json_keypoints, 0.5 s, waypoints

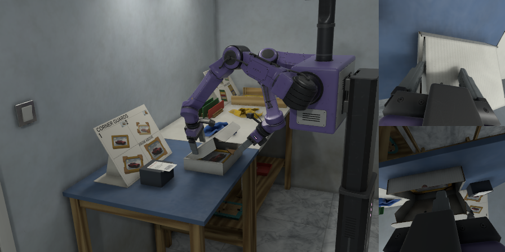R 378 53 117, 71 8 -70, -11 99 0, 0. L 577 108 116, 4 -34 -94, 10 -93 35, 80. Base. Camera -304 1522 757, 52 -80 -31, -84 -53 -5
{"right": {"points": [293.0, 42.7, 201.8, 379.0, 42.6, 117.5, 376.7, 62.4, 117.5]}, "left": {"points": [572.8, 148.8, 228.9, 582.5, 60.8, 133.6, 572.1, 154.4, 98.9]}, "base": [0.0, 0.0, 0.000]}

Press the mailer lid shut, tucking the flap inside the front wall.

{"right": {"points": [302.9, 46.9, 190.7, 388.7, 44.9, 106.2, 386.6, 65.1, 106.1]}, "left": {"points": [565.4, 145.8, 205.7, 574.4, 57.8, 110.4, 564.9, 151.3, 75.7]}}
